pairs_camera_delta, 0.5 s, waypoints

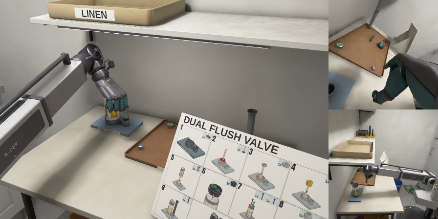R -169 11 1163, 1 89 45, 78 27 -56, 44, tips 15 5 122, 15 90 122, 6 36 87, -9 32 79, -18 32 70. Base. Camera 661, -1 -90 -44

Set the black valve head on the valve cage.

position x=+144 y=+86 z=-89 rotation rx=-0.1 ry=+17.2 rz=+8.4 grip=-1 thumb thumb_x=+0 thumb_y=+0 thumb_z=+0 index index_x=+0 index_y=+0 index_z=+0 middle middle_x=+0 middle_y=+0 middle_z=+0 ring ring_x=+0 ring_y=+0 ring_z=-1 little little_x=+0 little_y=+0 little_z=+1 | base forward=+0 left=+0 turn_left=+0.0
